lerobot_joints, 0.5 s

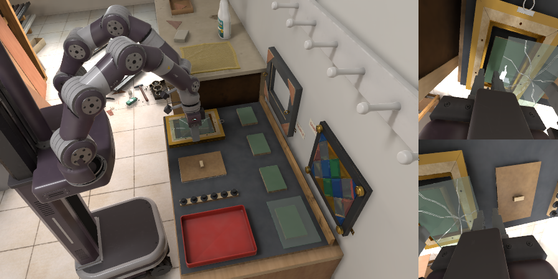R joints -21 31 23 87 -12 44 36, 454 -74 88, -2 -17 -99, -9 -98 17, 20. L joints -17 32 21 90 -6 38 17, 468 80 85, 1 7 -100, -9 -99 -7, 20. Torso joints 635. Base. Camera 264 -912 923, 20 68 -71, 94 -33 -5
{"right_j1.pos": -20.9, "right_j2.pos": 30.6, "right_j3.pos": 23.5, "right_j4.pos": 87.4, "right_j5.pos": -12.4, "right_j6.pos": 43.7, "right_j7.pos": 35.7, "right_grip.pos": 21, "left_j1.pos": -17.1, "left_j2.pos": 31.8, "left_j3.pos": 20.6, "left_j4.pos": 90.0, "left_j5.pos": -6.3, "left_j6.pos": 38.5, "left_j7.pos": 16.6, "left_grip.pos": 21, "t1.pos": 635.1, "forward.pos": 0.0, "left.pos": 0.0, "turn_left.pos": 0.0}

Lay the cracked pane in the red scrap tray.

{"right_j1.pos": -12.0, "right_j2.pos": 21.0, "right_j3.pos": 27.9, "right_j4.pos": 99.1, "right_j5.pos": -15.6, "right_j6.pos": 35.0, "right_j7.pos": 25.6, "right_grip.pos": 23, "left_j1.pos": -28.9, "left_j2.pos": 29.8, "left_j3.pos": 21.5, "left_j4.pos": 92.0, "left_j5.pos": -4.4, "left_j6.pos": 38.2, "left_j7.pos": 32.1, "left_grip.pos": 23, "t1.pos": 635.2, "forward.pos": 0.2, "left.pos": 0.1, "turn_left.pos": 0.0}
